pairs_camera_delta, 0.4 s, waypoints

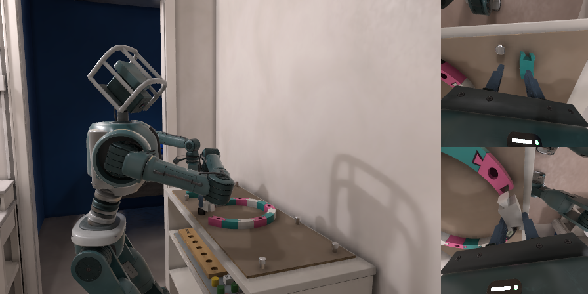R -62 231 1425, -12 94 33, -86 7 -50, 32. L -137 197 1736, 0 99 13, -8 -13 99, 44. Base. Camera 512, 0 -99 -14

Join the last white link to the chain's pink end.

R: position x=+0 y=+0 z=-1 grip=-10 | L: position x=-8 y=-1 z=+26 rotation rx=+0.2 ry=-14.8 rz=-1.8 | base forward=+0 left=+0 turn_left=+0.0
